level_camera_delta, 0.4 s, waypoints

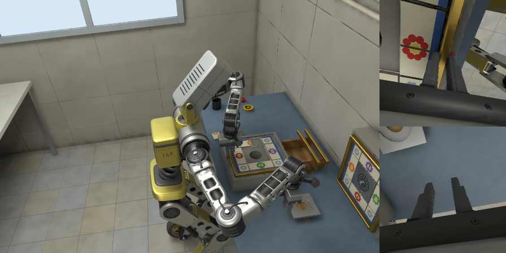R 300 998 765, 0 100 0, 11 0 -99, 28. L 120 1061 1137, 0 100 0, -99 0 -12, 13. Base. Camera 1161, -5 61 79, 100 8 0

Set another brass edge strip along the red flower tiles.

R500500500500499500500 L500500500500500499515 B500500500
